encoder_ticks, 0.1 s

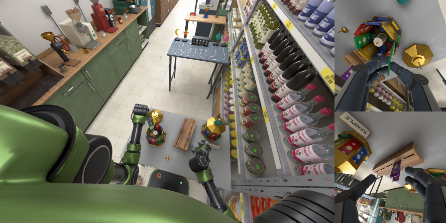R joints -37 -31 122 -57 -64 -76, 385 -125 211, 50 15 -85, -67 70 -27, 62, tips 0 -40 145, 12 39 147, -12 39 147. L joints 9 -6 114 -12 -76 -138, 472 269 223, 6 -24 -97, 69 72 -14, 0, tips 0 6 144, 12 -8 146, -12 -8 146. Torso joints 813. Base. Camera 99 19 1006, 52 15 -84, 27 -96 0
1624,1695,3437,1399,1319,1184,62,0,-40,145,12,39,147,-12,39,147,2149,1976,3350,1914,1182,478,0,0,6,144,12,-8,146,-12,-8,146,813,0,0,2048

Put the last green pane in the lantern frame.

1624,1695,3437,1399,1319,1184,62,0,-40,145,12,39,147,-12,39,147,2149,1971,3325,1913,1212,485,0,0,-29,117,12,25,124,-12,26,123,813,0,0,2048
